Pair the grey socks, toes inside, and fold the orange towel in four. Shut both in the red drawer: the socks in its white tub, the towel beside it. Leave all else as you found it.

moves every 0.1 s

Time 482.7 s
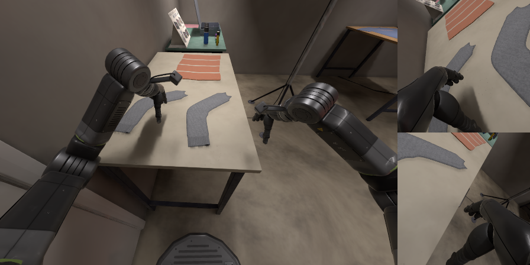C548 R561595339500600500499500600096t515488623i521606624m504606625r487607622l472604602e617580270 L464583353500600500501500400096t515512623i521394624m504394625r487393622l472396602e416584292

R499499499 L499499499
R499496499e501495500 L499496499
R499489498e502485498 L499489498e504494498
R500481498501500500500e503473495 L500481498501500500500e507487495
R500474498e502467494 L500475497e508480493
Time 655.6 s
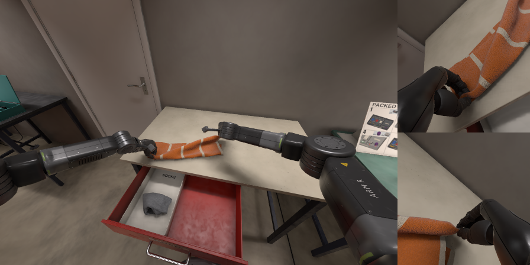C539 R533628399503596527513472595000t515545625i522556627m505542623r488547622l472549609e585569308 L438636368501600501478501402003t518457623i522439624m508441627r488447622l472444609e384565286

R506515480497504500500
R505511481497504500500
R505510481497504500500
R505508482497504501500
R504506484496503501500
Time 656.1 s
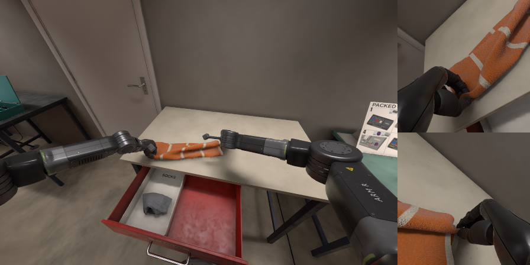C539 R536635389504597523519477595000t515545625i522556627m505542623r488547622l472549609e589572306 L438636368501600501478501402003t518457623i522439624m508441627r488447622l472444609e384565286

R503503490
R501501496499501500500
R500500499
hold
hold
hold
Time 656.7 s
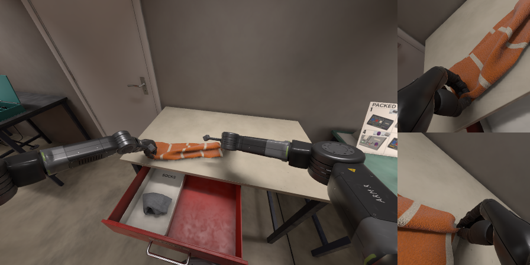C539 R536636387504598520522479595000t515545625i522556627m505542623r488547622l472549609e589572306 L438636369501600501478501402003t518457623i522439624m508441627r488447622l472444609e384565286

R498488498499500500500
R496477497497500501500
R493466496496500501500
R491462495495500501500
R488460492494499501500
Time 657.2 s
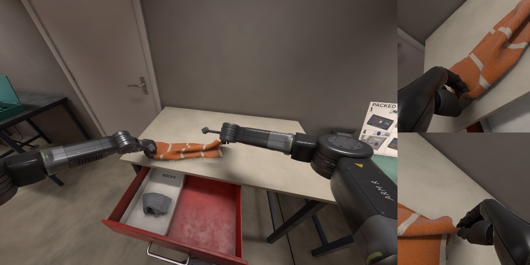C539 R534625385503599516522484596000t515545625i522556627m505542623r488547622l472549609e590565307 L438636369501600501478501402003t518457623i522439624m508441627r488447622l472444609e384565286

R487462489494500501500
R486463487494500501500
R486465486494500501500
R488472481495500502500
R490484475496500501500t506542475
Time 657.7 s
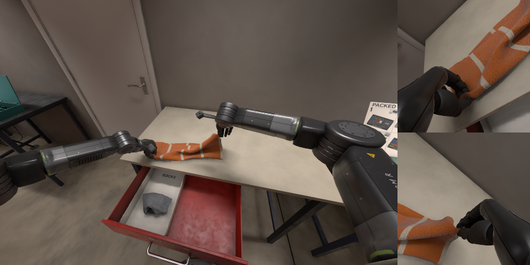C539 R527607378501600506522494597000t515546625i522556627m505543623r488547622l472549609e588556308 L438636369501600501478501402003t518457623i522439624m508441627r488447622l472444609e384565286

R495498473
R500509476
R504517482
R505517489
R504512494
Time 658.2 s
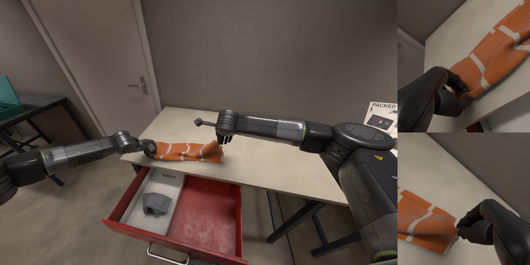C539 R526612368501600504522496598000t516546625i522556627m505543623r488547622l472549609e592558306 L438636369501600501478501402003t518457623i522439624m508441627r488447622l472444609e384565286

hold
hold
hold
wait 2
R506505507503500500500
R513512515507500499500
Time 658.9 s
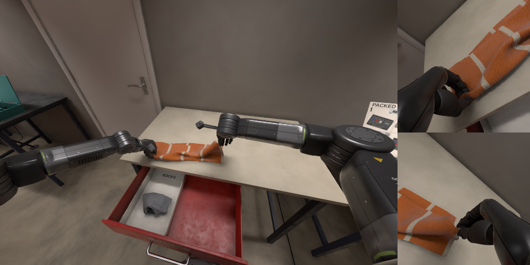C539 R528614370501600506522494597000t516546625i522556627m505543623r488547622l472549609e593559306 L438636369501600501478501402003t518457623i522439624m508441627r488447622l472444609e384565286

R517519520510500498500
R518521521510500498500
R516523520509500498500
R514525518507500498500
R509526514505500499500
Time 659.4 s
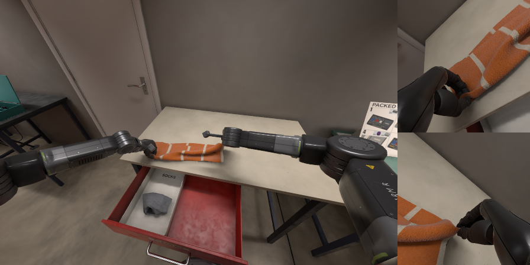C539 R536626380505598520521479595000t516546625i522556627m505543623r488547622l472549609e594565304 L438636369501600501478501402003t518457623i522439624m508441627r488447622l472444609e384565286

R506525510
R504524504
R502521501499500500500
R500512499
hold
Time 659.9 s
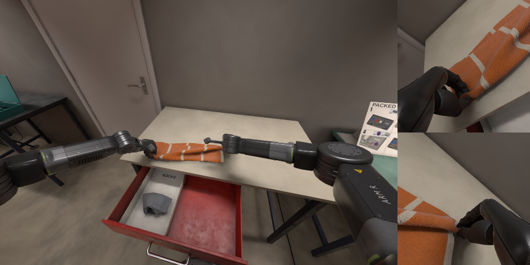C539 R537636382505598521521479595000t516546625i522556627m505543623r488547622l472549609e592571304 L438636369501600501478501402003t518457623i522439624m508441627r488447622l472444609e384565286

hold
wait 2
Rt505536479i497474488m500495497r500502500l500502500 Lt503468481i498516494m497516492r500498500l500498500
Rt502514492i498491496m499508501r499512501l499507501 Lt500488493i499506497m497505495r500491500l499492501
Rt500486500i499511499m499524503r499521501l498520501 Lt498512500i499493500m498491498r500487500l500486501
Rt500477500i499516499m499525504r500522500l500520500 Lt499521501i500489501m500487498r500484500l500485500
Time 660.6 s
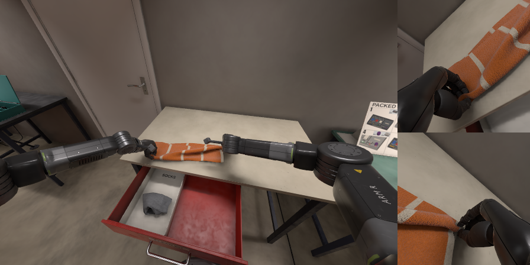C539 R537636382505598521521479595003t515541624i521562626m504557625r487563623l471563611e592571304 L438637368501600500478500402012t516463623i521437623m504437625r488436622l472434610e384565286

Rt500471501i499515498m500519503 L499502499500500501500t498522502i500488502m500486500r500490500l501490499
R501499499t500483500i500508499m500510500l501507499 Lt499514501i500489502m500489500r500493500l501494499
Rt500495500l501505499 Lt500504500i500491501m500493500
Ri500499500 Lt500499500i500492501
Lm500499500
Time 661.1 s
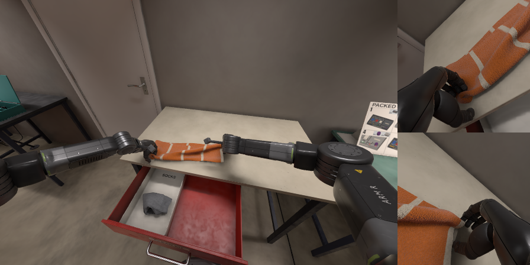C539 R537636382505598521521479595037t515521624i521573625m504572626r487573622l473575609e592571304 L438637368500600501478501402040t515479624i521426625m504423625r487427622l473425609e384565286

hold
Li500496501m500502500
Li500497501m500502501
Lm500503501
hold
R502494499 Li501498501m500503500
R505483500
R507476493498500501500 L500497499
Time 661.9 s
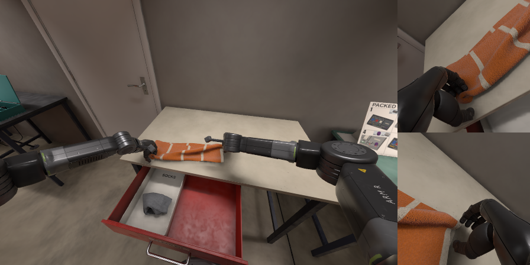C539 R538632382505598521521479595037t515521625i521572625m504572626r487573622l473575609e593570304 L438637368500600501478501402037t515479624i521427626m504427626r487427622l473425609e384565286

R507476481495500501500 L500488499m499502500
R504483468492500502500 L498479502i500498500
R501492461490500502500 L493471508m500500499e498485499
R498499460490500502500 L485475514501500500500i500502499m501499500e500487501
R497502465492500502500 L478486521i500503499
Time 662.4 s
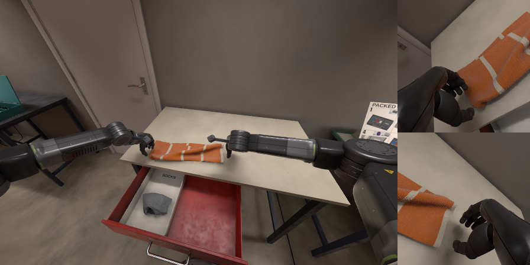C539 R539627365501600507522493597036t515521625i521572625m504572626r487573622l473575609e601565300 L434627372500600501478501402037t515479624i521426626m504428625r487427622l473425609e383561286

R498502476494500501500 L475498523501500499500
R500501488 L479502521502500499500
L485501514
hold
L499498500
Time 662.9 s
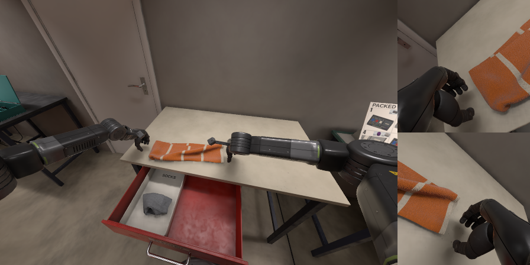C539 R539628361501600503522497598036t515521625i521572625m504572626r487573622l473575609e603565299 L426628380501600503478503402037t515479624i521427625m504428626r487427622l473425609e385562287

hold
hold
R498497512t500498500i500502500m500503500r500503500l500502500 L506500508
R497493525t500493500i500507500m500507500r500507500l500506500 L511500517
R495490540500500501500l500506500 L517501525
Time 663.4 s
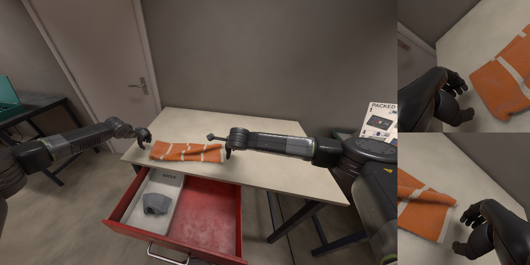C539 R538627367501600503522497598045t515517625i521577625m504577626r487577622l472579609e600564301 L429628385501600503478503402037t515479624i521427625m504428626r487427622l473425609e388563290

R495489547l500504500 L518502527
R494494550 L519505526
R494502546 L516509523
R496517531 L512515517
R498527516 L507518511
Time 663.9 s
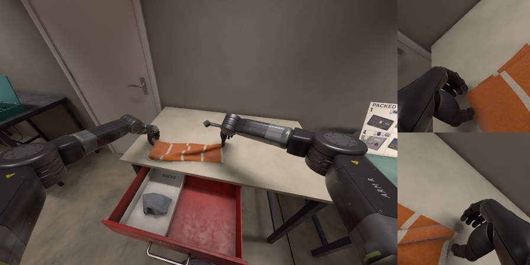C539 R535629388500600502522498598050t515514625i521579625m504579626r487579622l472582609e587565307 L436634396501600502478502402037t515479624i521427625m504428626r487427622l473425609e401567299

R500529504 L504518504e513508507
R500522500 L502515500e508506504
R501512499 L500508499
R501505499 L500505498
hold
